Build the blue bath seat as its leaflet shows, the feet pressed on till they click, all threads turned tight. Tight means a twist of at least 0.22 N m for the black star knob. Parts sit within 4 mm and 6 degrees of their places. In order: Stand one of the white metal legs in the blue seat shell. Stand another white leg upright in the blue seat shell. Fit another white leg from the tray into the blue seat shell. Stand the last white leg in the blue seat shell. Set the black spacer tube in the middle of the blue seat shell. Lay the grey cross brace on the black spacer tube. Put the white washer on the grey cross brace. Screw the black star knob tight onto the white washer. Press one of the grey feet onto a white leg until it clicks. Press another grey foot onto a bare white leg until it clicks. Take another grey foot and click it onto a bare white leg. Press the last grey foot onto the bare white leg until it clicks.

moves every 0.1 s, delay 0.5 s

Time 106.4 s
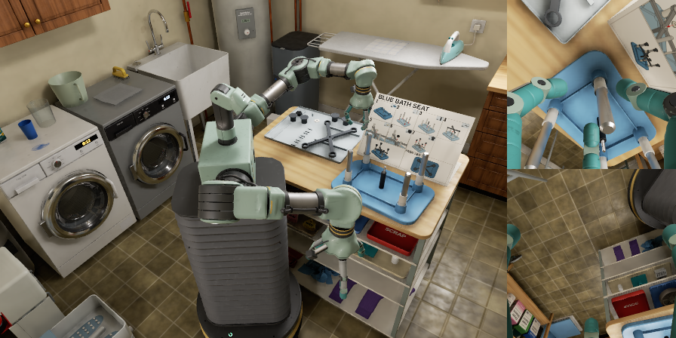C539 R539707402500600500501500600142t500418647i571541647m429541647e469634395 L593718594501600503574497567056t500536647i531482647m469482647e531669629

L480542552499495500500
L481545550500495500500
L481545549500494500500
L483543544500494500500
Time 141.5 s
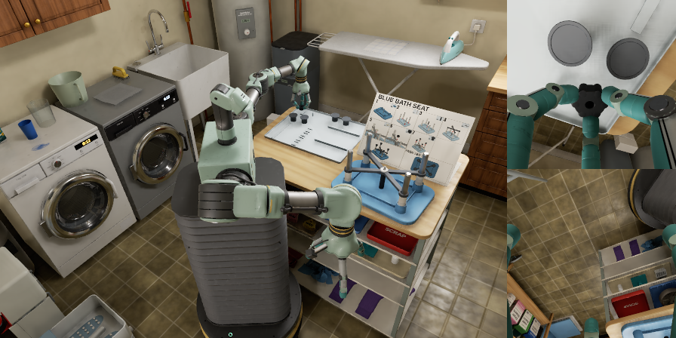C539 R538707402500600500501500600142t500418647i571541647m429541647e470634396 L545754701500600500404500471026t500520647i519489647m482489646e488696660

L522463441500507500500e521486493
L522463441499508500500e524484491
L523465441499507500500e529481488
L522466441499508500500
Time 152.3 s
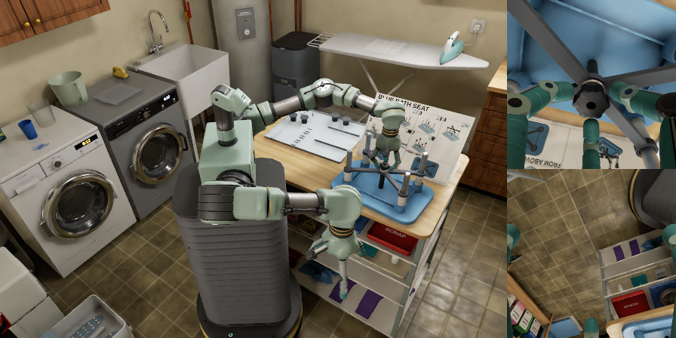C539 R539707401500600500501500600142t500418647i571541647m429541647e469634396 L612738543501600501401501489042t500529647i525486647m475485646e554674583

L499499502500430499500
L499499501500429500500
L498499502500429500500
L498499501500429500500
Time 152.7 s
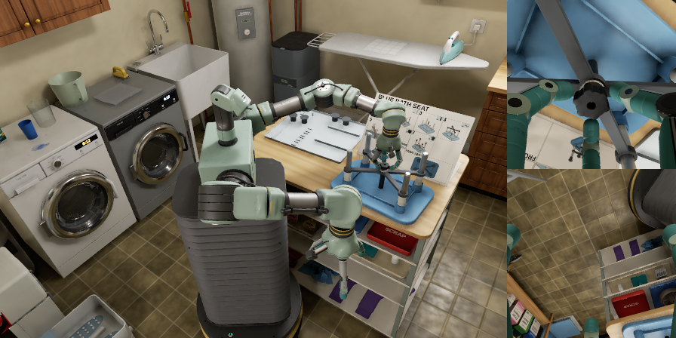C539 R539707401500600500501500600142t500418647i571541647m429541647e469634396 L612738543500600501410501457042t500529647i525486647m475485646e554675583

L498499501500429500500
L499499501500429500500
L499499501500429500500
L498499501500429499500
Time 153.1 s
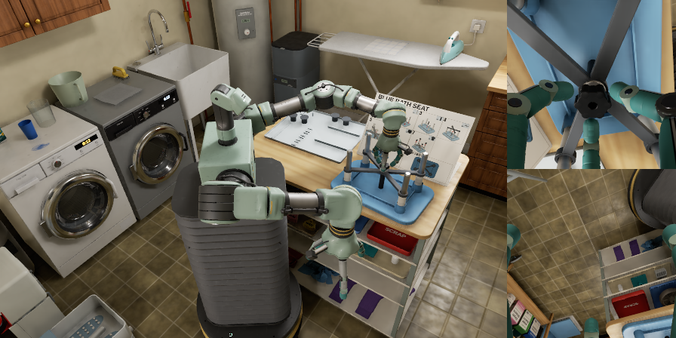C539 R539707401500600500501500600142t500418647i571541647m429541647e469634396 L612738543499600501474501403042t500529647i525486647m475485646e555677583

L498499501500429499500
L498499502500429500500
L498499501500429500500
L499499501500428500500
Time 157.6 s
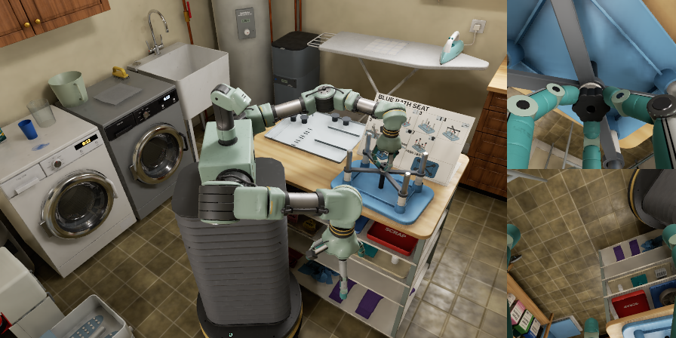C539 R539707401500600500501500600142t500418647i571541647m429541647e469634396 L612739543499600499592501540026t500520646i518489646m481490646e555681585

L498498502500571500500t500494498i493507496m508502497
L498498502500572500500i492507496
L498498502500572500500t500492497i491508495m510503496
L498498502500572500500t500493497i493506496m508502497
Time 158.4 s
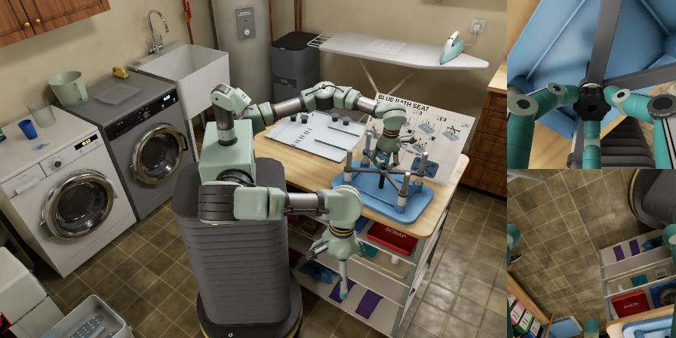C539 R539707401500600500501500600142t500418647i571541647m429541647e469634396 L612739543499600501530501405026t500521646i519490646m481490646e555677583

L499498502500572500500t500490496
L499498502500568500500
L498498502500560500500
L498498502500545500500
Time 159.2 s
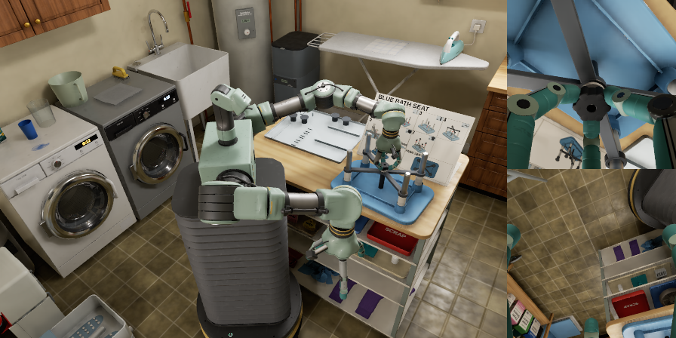C539 R539707401500600500501500600142t500418647i571541647m429541647e469634396 L612739543501600501408501460026t500521646i519490646m482490646e554676584

hold
L498498502500500500500t500493497i491506496m507504497
Lt500497499i497502499m503501499
Lt500501500i501500500m499500500
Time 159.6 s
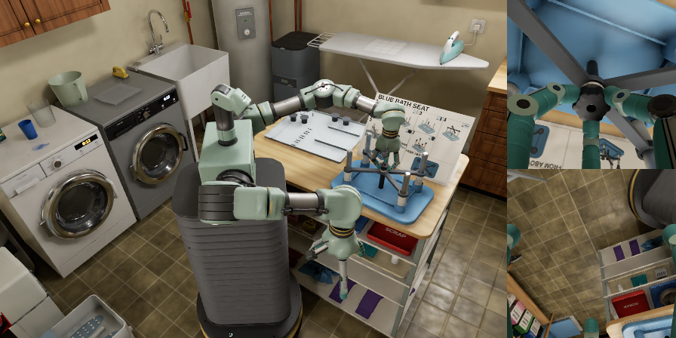C539 R539707401500600500501500600142t500418647i571541647m429541647e469634396 L612739543501600501400501490026t500521646i519490646m483489646e554675584

Lt500502500i502499500m498499500
Lt500503500i502499500m497498500
Lt500504500i503498500m496498500
Lt500505500i504497499m495497500
Li503498500
hold
Lt500501500i500499500
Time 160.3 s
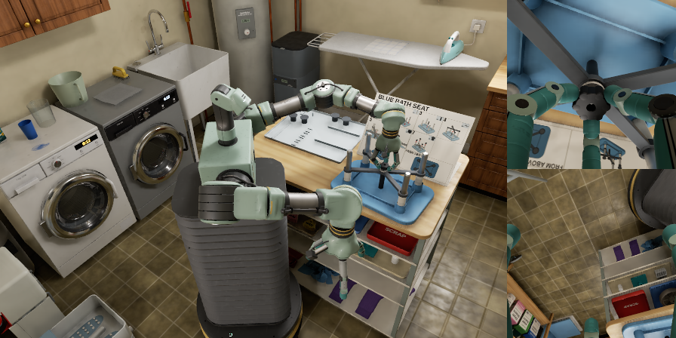C539 R539707402500600500501500600142t500418647i571541647m429541647e469634396 L612739543501600501400501491030t500523646i522489647m481489646e554675584

L499499501500498500500i500499500
L499499501500486500500
L499499501500471500500
L498499501500453500500
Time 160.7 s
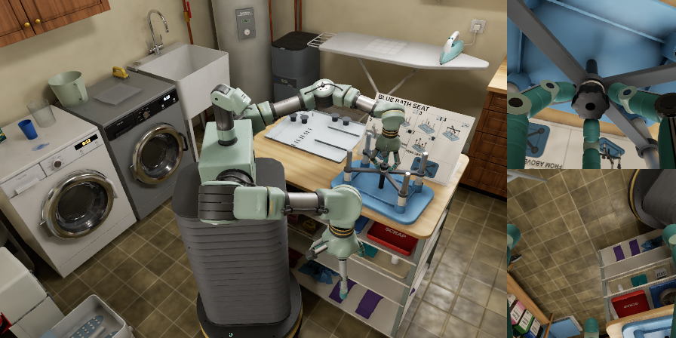C539 R539707402500600500501500600142t500418647i571541647m429541647e469634396 L612739543501600501400501491040t500528646i525487646m476486646e554675584

L498498501500441499500
L498499501500433499500
L498499501500430499500
L499499501499429500500
L499499501499429500500
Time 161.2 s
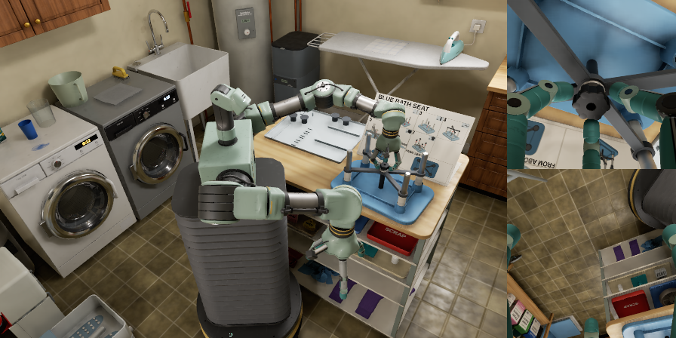C539 R539707402500600500501500600142t500418647i571541647m429541647e469634396 L612739543501600501402501479041t500529646i525486646m475486646e554676584

L499499501500429500500
L498499501500429500500
L498498501500429500500
L498498501500429500500
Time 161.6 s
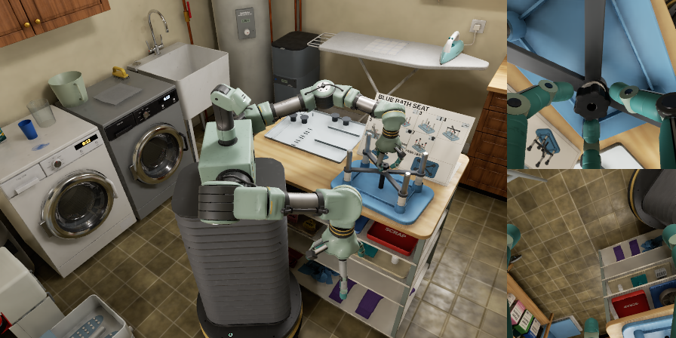C539 R539707401500600500501500600142t500418647i571541647m429541647e469634396 L612739543500600502438502422041t500529646i525486646m475486646e555676584

L499498501500429500500
L499499502500429500500e502509499
L499499502500429500500
L498499501500429500500
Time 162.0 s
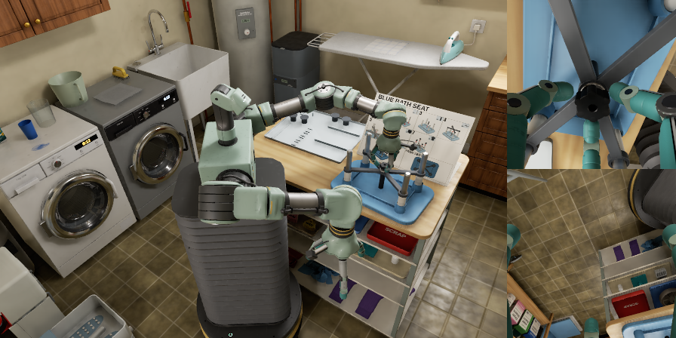C539 R539707402500600500501500600142t500418647i571541647m429541647e469634396 L612739543499600501511501401041t500529646i525486646m475486646e555677583

L498499501500429500500
L498499501500429500500
L498499501500428500500
L499499501500428500500
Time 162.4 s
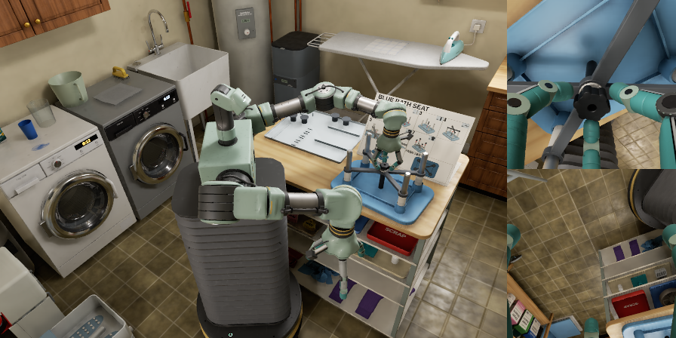C539 R539707401500600500501500600142t500418647i571541647m429541647e469634396 L612739543499600500584501446041t500529646i525486646m475486646e555679584

L498499501500429500500
L498499501500429500500
L498499501500429500500e502510499
L499499501500429500500
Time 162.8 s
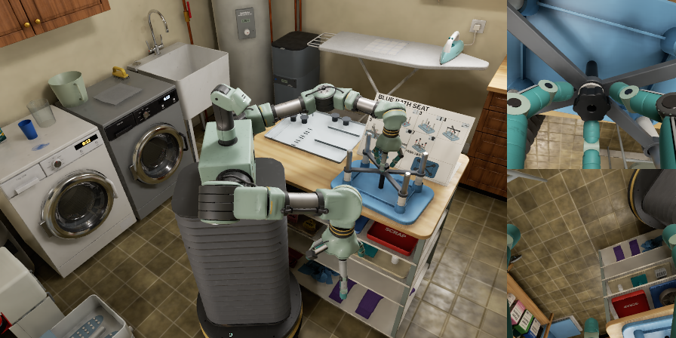C539 R539707401500600500501500600142t500418647i571541647m429541647e469634396 L612739543499600499598501521041t500529646i525486646m475486646e555681585

L499499501500429500500
L499499501500430500500
L498498501500436500500
L498499501500446500500
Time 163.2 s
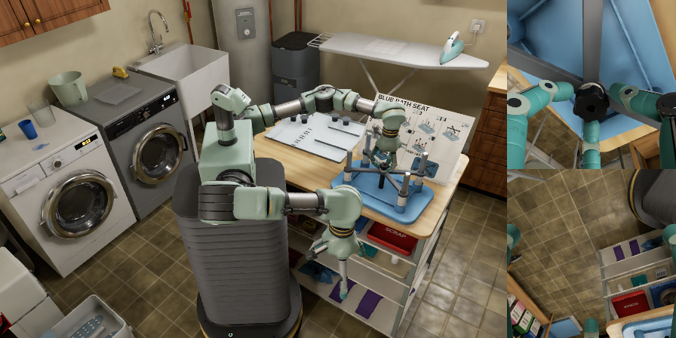C539 R539707401500600500501500600142t500418647i571541647m429541647e469634396 L612739543500600499562501578041t500529646i525486646m475486646e555682586

L498499502500464500500
hold
L499498501500492500500
hold
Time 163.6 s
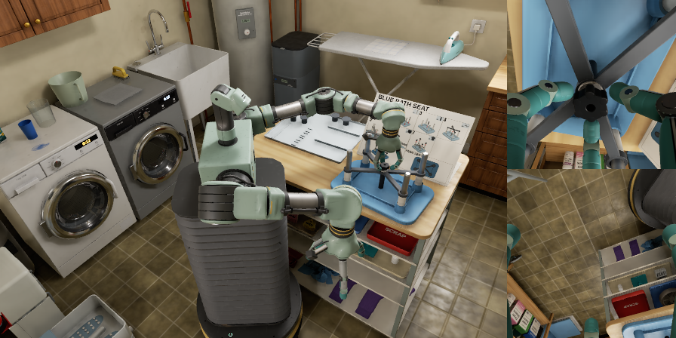C539 R539707402500600500501500600142t500418647i571541647m429541647e469634396 L613739543501600499489501599041t500529646i525486646m475486646e556685586

hold
L498499501
hold
hold
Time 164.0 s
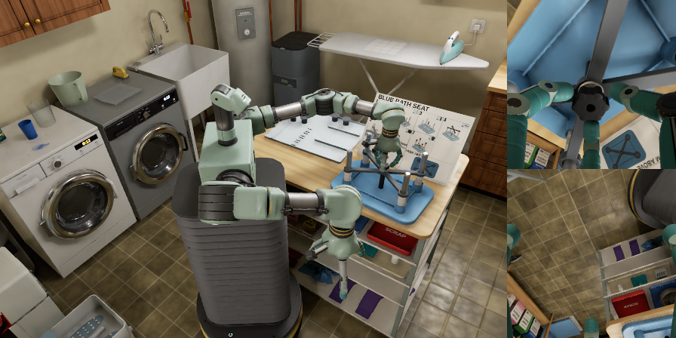C539 R539707401500600500501500600142t500418647i571541647m429541647e469634396 L612739543501600500443501582041t500529646i525486646m475486646e556686586

hold
Lt500492500i493504500m506504500
Lt500489500i490506500m509505500
Lt500488500i490506500m510505500
Lt500499499i498501499m502501499
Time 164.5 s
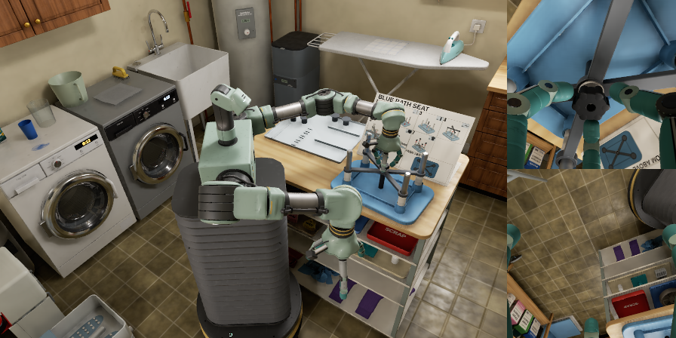C539 R539707401500600500501500600142t500418647i571541647m429541647e469634396 L612739543501600500442501581041t500529646i525486646m475486646e556686586

Lt500496497i493504496m505504497
Lt500492495i488507493m511507494
L499499501500508500500t500490496i487508493m512508494
L499498501500521500500m511507494
L499498502500538500500t500491496
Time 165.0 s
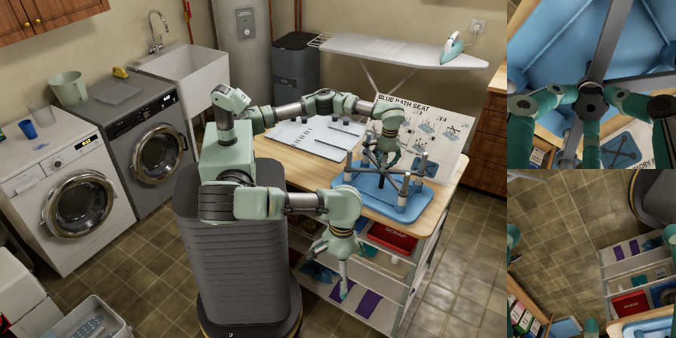C539 R539707401500600500501500600142t500418647i571541647m429541647e469634396 L612739543501600500442501581028t500521647i519489648m481489647e556686586

L499498502499554500500i489508494
L499498501499564500500t500494498i493506497m507503497
L499498501499569500500
L499498501500570499500
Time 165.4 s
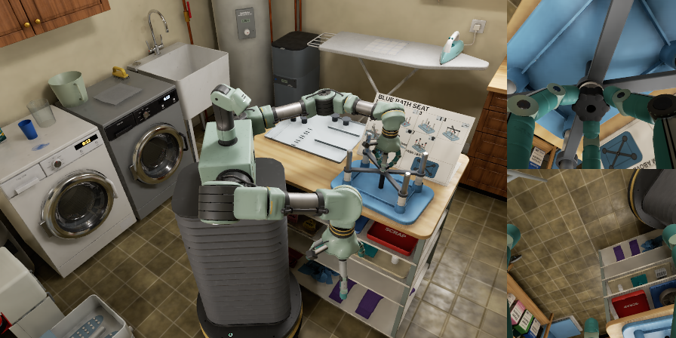C539 R539707401500600500501500600142t500418647i571541647m429541647e469634396 L612739543501600500443501582026t500521646i518489646m482489646e556686586

L499498501500571499500i493506496
L498498501500571500500
L498498501500571500500
L498498501500571500500
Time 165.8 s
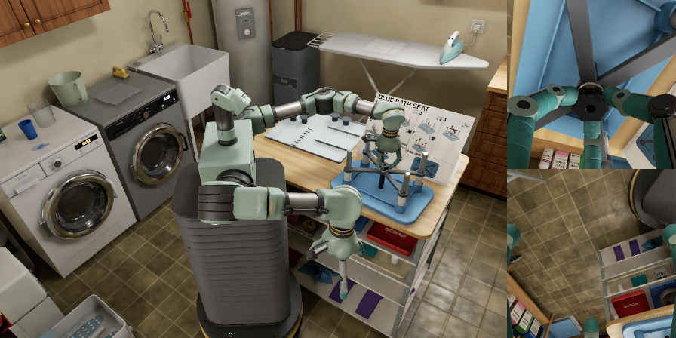C539 R539707401500600500501500600142t500418647i571541647m429541647e469634396 L612740543500600499490501599026t500521646i518489646m482490646e556685586

L498498501500571500500
L498498501500572500500
L498498502500572500500t500494497i494507496
L498498502500572500500
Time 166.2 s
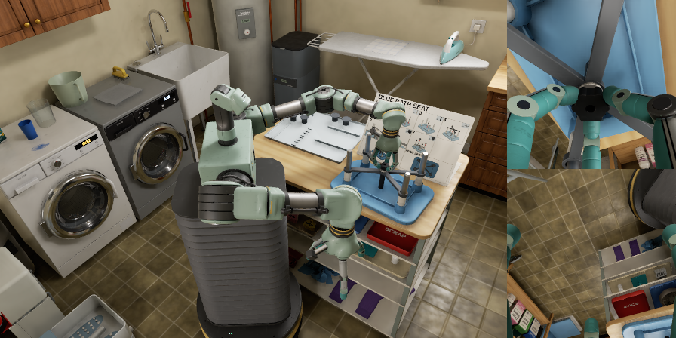C539 R539707401500600500501500600142t500418647i571541647m429541647e469634396 L612739543500600499563501578027t500521646i518489646m481490646e555682586

L498498502500571500500
L498498502500571500500t500492497i493507496m510504496
L498498502500571500500t500493497i494507496m509503496
L498498502500571500500t500491497i493507496m510504496
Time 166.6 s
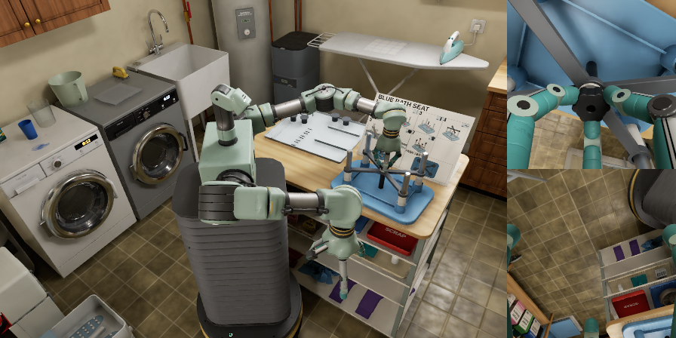C539 R539707401500600500501500600142t500418647i571541647m429541647e469634396 L612740543499600500599501511027t500521646i518489646m481490646e555680584

L499498502500571500500t500490496i491508495m511504495
L499498502500571500500i490508495m511505495
L499498502500572500500
L499498502500572500500
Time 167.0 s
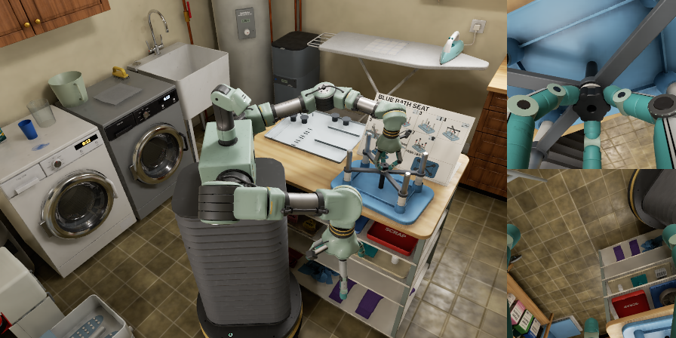C539 R539707401500600500501500600142t500418647i571541647m429541647e469634396 L612740543499600501578501437027t500522646i518490646m481490646e555678584

L498498502500572500500
L498498502500571500500e501502499
L498498502500571500500
L499498502500567500500
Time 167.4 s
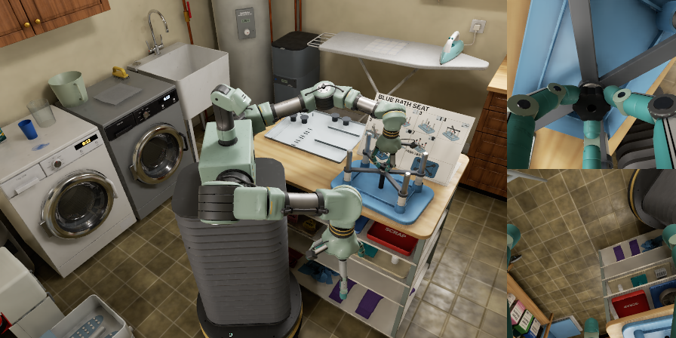C539 R539707401500600500501500600142t500418647i571541647m429541647e469634396 L612740543499600501510501401026t500522646i518490646m482490646e555677583

L499498502500560500500t500491496i492507495m508504496
L499498502500545500500t500490496i491508495m509505496
L499498502500527500500i490508494m510505495
L498498501500513500500
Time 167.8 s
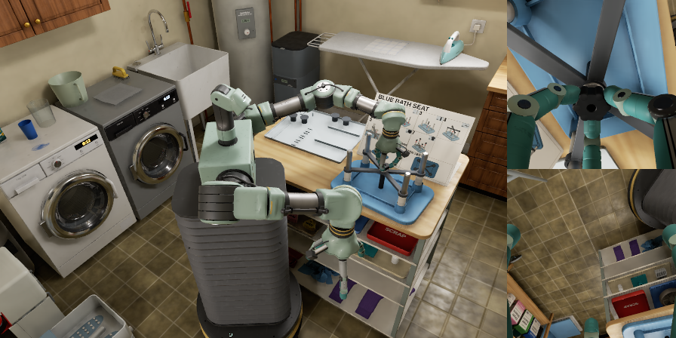C539 R539707401500600500501500600142t500418647i571541647m429541647e469634396 L612740543500600501436501423026t500522646i518490646m482490646e554676584

hold
hold
hold
Lt500492497i492506496m507505497
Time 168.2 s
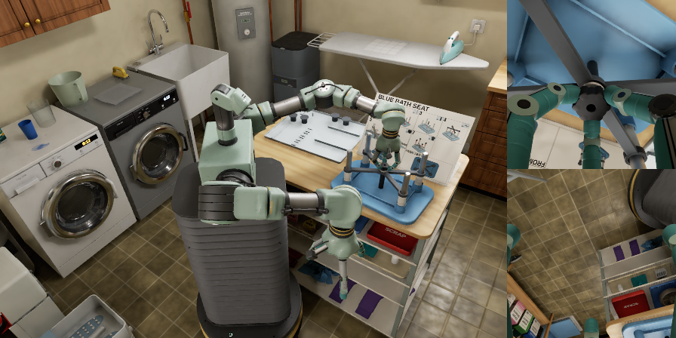C539 R539707401500600500501500600142t500418647i571541647m429541647e469634396 L612740543501600501401501484026t500522646i519491646m482490646e554676584

Lt500497499i497502499m502502499
Lt500501500i501500500m499500500
Lt500502500i502499500m498499500
L499499502t500503500i503499500m497499500
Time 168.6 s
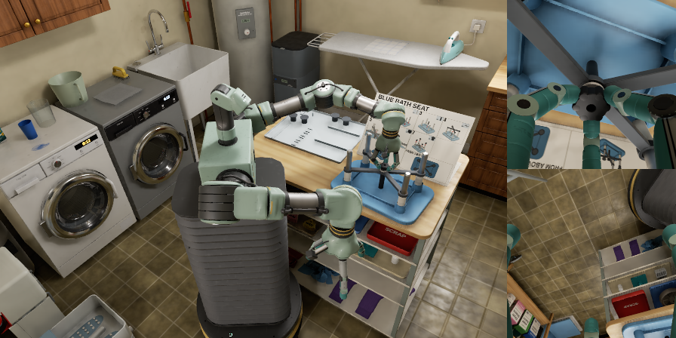C539 R539707401500600500501500600142t500418647i571541647m429541647e469634396 L612740543501600501400501491029t500523646i520490646m481489646e554676584

Lt500504500i503498500m497498500
Lt500504500i504497500m496497500
Lt500503500m496498500
Lt500502500i502498500m497498500
hold
L498499501500498500500
L498499501500486500500
L498498501500471500500
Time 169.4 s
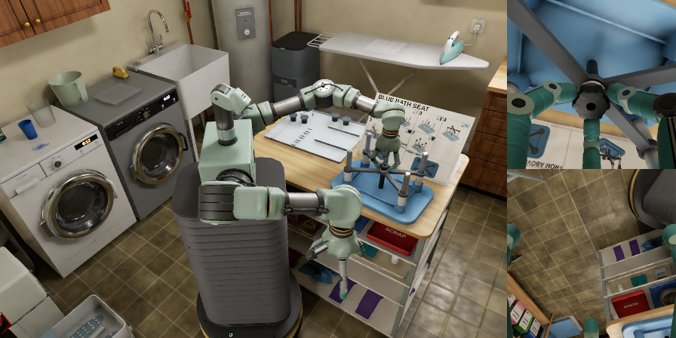C539 R539707402500600500501500600142t500418647i571541647m429541647e469634396 L612740543501600501400501491036t500527646i523488646m478487646e554676584

L498498501500453499500
L499499501500441499500
L499499501500433500500
L499499501500430500500
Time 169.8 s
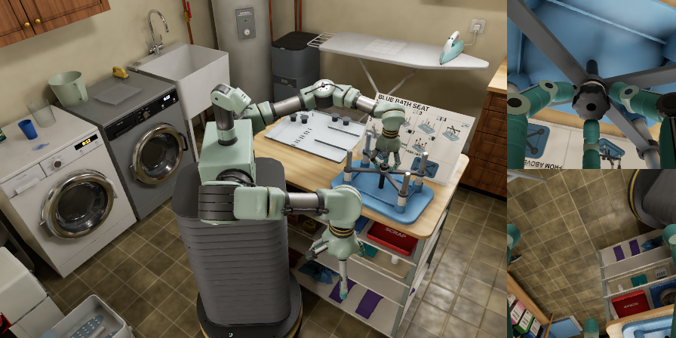C539 R539707401500600500501500600142t500418647i571541647m429541647e469634396 L612740543501600501401501487042t500529646i525486646m475486646e554676584

L498499501500429500500
L498499501500429500500
L499499501500429499500
L499498501500429499500
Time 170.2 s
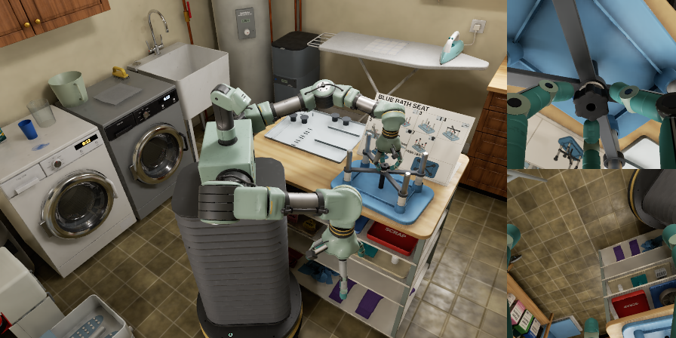C539 R539707401500600500501500600142t500418647i571541647m429541647e469634396 L612740543500600501424501435042t500529646i525486646m475486646e555676584

L499498501500429500500
L498498501500429500500
L498499501500429500500
L498499501500429500500
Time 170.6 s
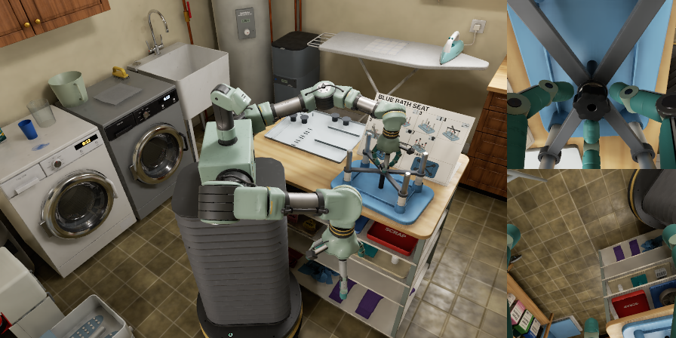C539 R539707401500600500501500600142t500418647i571541647m429541647e469634396 L612740543499600501492501400042t500529646i525486646m475486646e555677583

L498499502500429500500e502510500
L498499501500429500500
L499499502500429500500
L499499501500428500500
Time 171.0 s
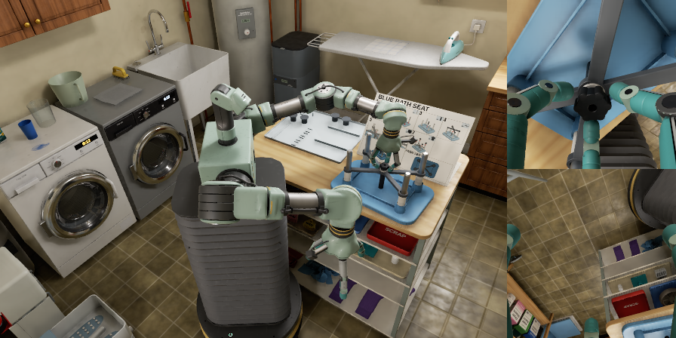C539 R539707402500600500501500600142t500418647i571541647m429541647e469634396 L612739543499600501557501418042t500529646i525486646m475486646e555678583

L499499501500428500500
L498499501500429500500
L498499501500429500500
L498499501500429500500
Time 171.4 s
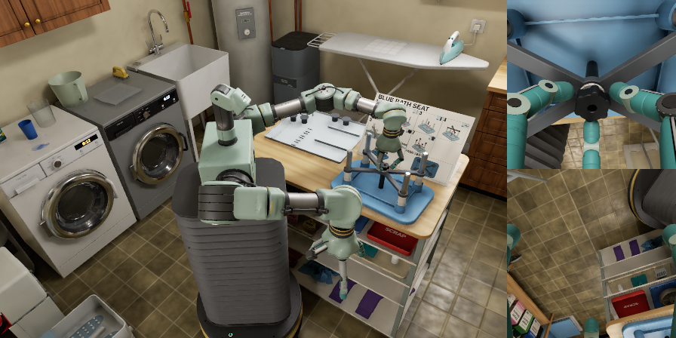C539 R539707401500600500501500600142t500418647i571541647m429541647e469634396 L612740543499600500598501482042t500529646i525486646m475486646e555680584

L498499501500429500500
L498499501500429500500
L499499501500429500500
L498499501500430500500
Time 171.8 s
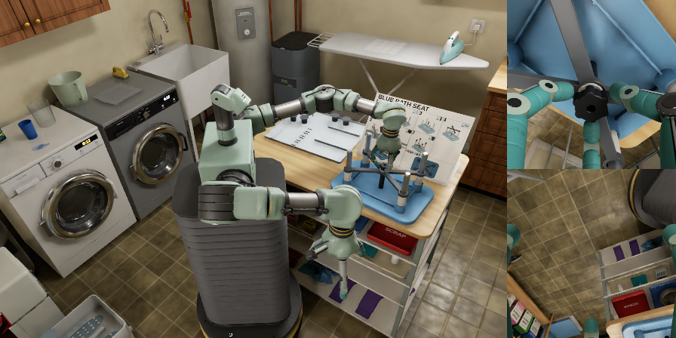C539 R539707401500600500501500600142t500418647i571541647m429541647e469634396 L612740543499600499582501557042t500529646i525486646m475486646e555682585

L499498501500436500500
L499498501500446500500
L499499501500464500500
L498499502500480500500
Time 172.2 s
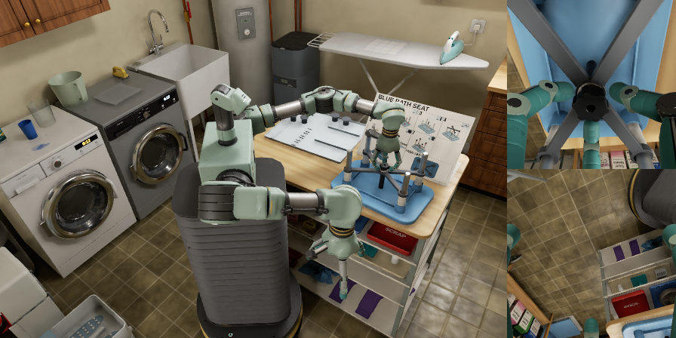C539 R539707401500600500501500600142t500418647i571541647m429541647e469634396 L612740543500600499518501598042t500529646i525486646m475486646e556684586

L498499501e502506496
hold
hold
hold
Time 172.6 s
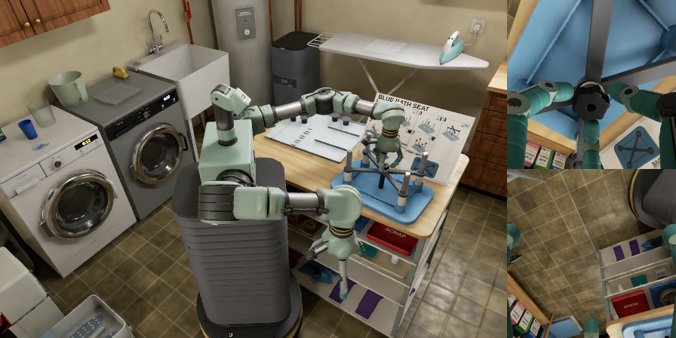C539 R539707401500600500501500600142t500418647i571541647m429541647e469634396 L612739543501600499452501588042t500529646i525486646m475486646e556685587

hold
Lt500492500i493504500m506504500
Lt500488500i490506500m509505500
Lt500488500i490506500m509505500
